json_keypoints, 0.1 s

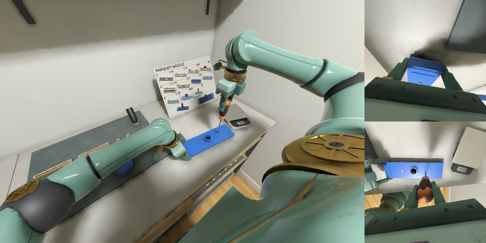R 373 -431 216, 1 -1 -100, 9 -100 1, 31. L 400 -241 27, -7 -43 -90, 99 -15 0, 79. Base. Head -37 44. Camera 154 -49 521, 57 -43 -70, -60 -80 0
{"right": {"points": [371.8, -430.0, 336.4, 370.7, -405.7, 216.2, 375.2, -456.4, 216.6]}, "left": {"points": [407.9, -189.4, 135.4, 448.8, -248.5, 27.3, 350.5, -233.6, 27.6]}, "base": [0.0, 0.0, 0.000], "head": [-0.642, 0.771]}

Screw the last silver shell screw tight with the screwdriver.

{"right": {"points": [371.3, -430.2, 333.2, 364.5, -411.4, 213.0, 381.0, -449.9, 213.4]}, "left": {"points": [408.0, -190.1, 134.4, 443.9, -248.0, 25.9, 355.5, -234.6, 26.4]}, "base": [-0.2, -0.2, 0.000]}
